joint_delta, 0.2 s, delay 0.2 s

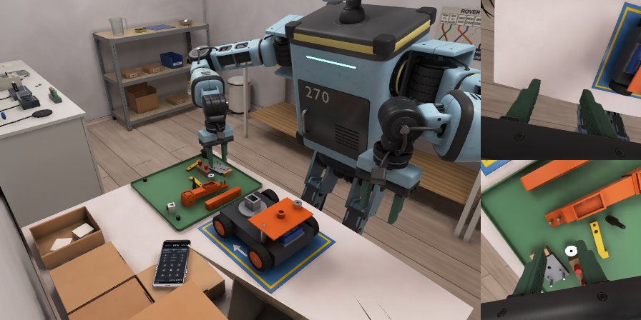R joints 84 60 -93 124 -108 80 -12, 353 -260 905, 0 1 -100, 98 -21 0, 41. L joints 105 72 -89 125 92 -93 53, 364 336 1052, 0 0 -100, 2 -100 0, 55. Torso joints 496. Base. Camera 945 579 1517, -55 -66 -51, -76 65 -2

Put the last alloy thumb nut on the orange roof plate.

R466554479460472439299500 L500499500500500499500500 B500500500
